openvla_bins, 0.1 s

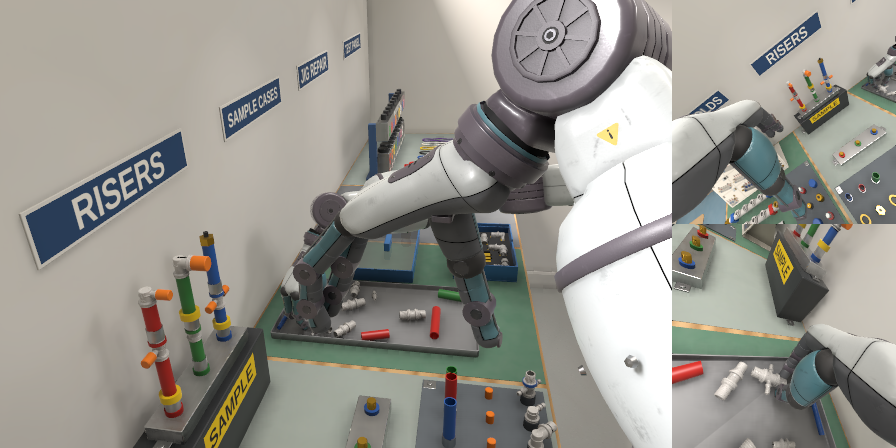R -61 216 1197, 10 89 45, -71 38 -60, 2, tips 21 41 153, 24 73 155, 9 54 90. L 58 81 463, 6 91 42, 94 9 -32, 119, tips 22 14 152, 30 -130 154, 6 -130 154. Base. Camera 714, -6 -91 -41

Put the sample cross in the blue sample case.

128 120 125 128 129 129 0 128 128 128 128 128 128 128 128 127 128 128 128 128 128 128 255 128 128 128 128 128 128 128 128 128 128 128 128
